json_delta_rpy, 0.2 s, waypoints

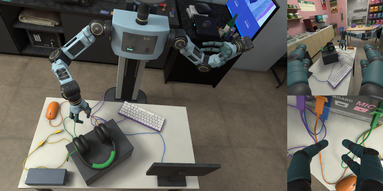R 500 -278 122, 14 16 -98, 77 -63 1, 27, tips 18 -21 131, 19 22 131, -19 22 131, -19 -61 130. L 295 344 483, 40 -91 -7, -91 -39 -14, 112, tips 19 66 131, 19 -66 131, -19 -66 131, -19 66 131. Base. Camera 982 -114 1084, -56 15 -82, 2 99 17

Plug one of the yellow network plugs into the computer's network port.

{"right": {"position": {"x": -4.4, "y": 32.0, "z": 16.1}, "rotation": {"roll": 9.7, "pitch": -8.1, "yaw": -1.5}, "grip": 0.15, "thumb": {"thumb_x": 0.0, "thumb_y": 5.8, "thumb_z": 0.0}, "index": {"index_x": 0.0, "index_y": -5.8, "index_z": 0.0}, "middle": {"middle_x": 0.0, "middle_y": -6.6, "middle_z": 0.0}, "ring": {"ring_x": 0.0, "ring_y": 13.4, "ring_z": 0.3}}, "left": {"position": {"x": -0.2, "y": -0.3, "z": 0.2}, "rotation": {"roll": 0.0, "pitch": -0.1, "yaw": 0.0}}, "base": {"forward": 0.0, "left": 0.2, "turn_left": 0.0}}
